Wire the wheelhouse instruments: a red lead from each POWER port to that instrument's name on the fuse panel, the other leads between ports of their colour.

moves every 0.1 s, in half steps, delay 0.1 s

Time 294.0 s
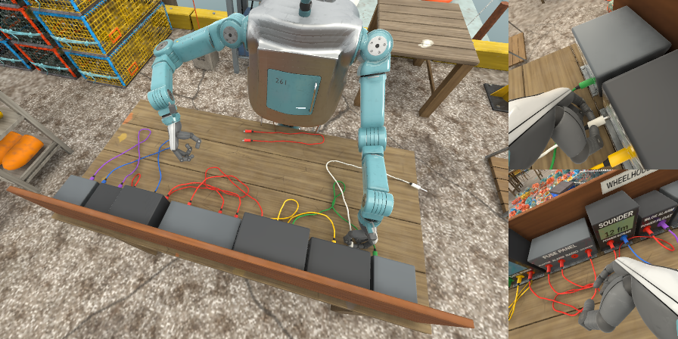C559 R443671373580556479445556438014t517526606i517568607m507544574e409637471 L577703296442579477418444515001t515465605i519443608m506454561e602664380

L494498486496498500500t505481489i504519487
Lt506479487i505521485
L496498490t506479486i505522484
hold
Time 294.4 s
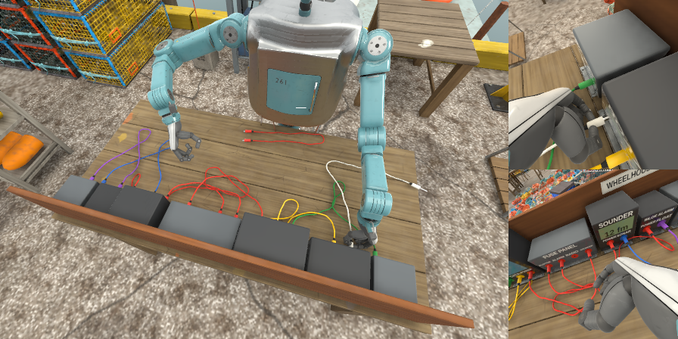C559 R443671373580556479445556438014t517526606i517568607m507544574e409637471 L577703295443579476418445515001t514464605i518443608m506454562e602664381

hold
L494496486
L493496482
L491496476
L491496476
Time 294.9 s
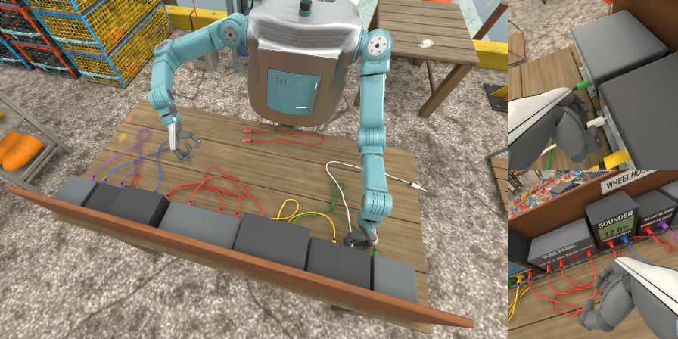C559 R443671373580556479445556438014t517526606i517568607m507544574e409637471 L577703294443579476418445515001t515464605i519443608m506454562e601663379

L491494478
L491494480
hold
hold
